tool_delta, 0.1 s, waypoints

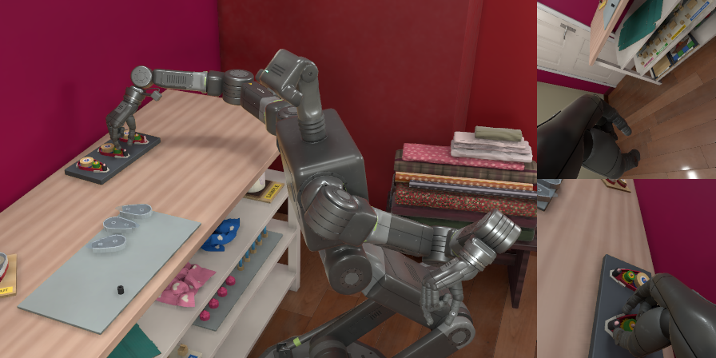R -477 1057 2023, 0 100 0, -75 0 -66, 12, tips 15 28 124, 15 67 126, 7 43 70, -10 41 62, -22 41 56. L 343 1019 1140, -4 91 -41, 100 0 -10, 12, tips 15 -27 124, 16 -65 126, 7 -44 74, -10 -40 66, -21 -39 59. Base. Camera 1941, -1 51 86, 100 1 0

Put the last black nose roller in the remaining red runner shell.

R523515488499501500501t500500500i500500500m499500503r500500502l500500500 L500500500500500500499t500500500i500500500m500500499r500500500l501500499 B500500500
